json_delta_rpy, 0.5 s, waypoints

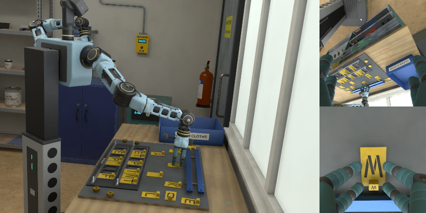R 211 -671 39, -6 8 -99, 81 59 0, 29, tips 19 -23 131, 19 22 131, -19 23 131, -19 -22 131. L 302 139 445, -1 -34 -94, 100 0 -1, 112, tips 19 66 131, 19 -66 131, -19 -66 131, -19 66 131. Base. Camera -993 -1516 652, 75 61 -23, 64 -76 7

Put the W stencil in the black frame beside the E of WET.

{"right": {"position": {"x": 0.4, "y": -0.1, "z": -4.3}, "rotation": {"roll": -0.1, "pitch": 0.0, "yaw": 0.0}, "grip": 0.27, "thumb": {"thumb_x": 0.0, "thumb_y": 0.9, "thumb_z": 0.4}, "index": {"index_x": 0.0, "index_y": 1.1, "index_z": 0.5}, "middle": {"middle_x": 0.0, "middle_y": -0.4, "middle_z": 0.3}, "ring": {"ring_x": 0.0, "ring_y": -0.9, "ring_z": 0.2}}, "left": {"position": {"x": -0.3, "y": 1.0, "z": 0.0}, "rotation": {"roll": -0.1, "pitch": 0.0, "yaw": 0.0}}}
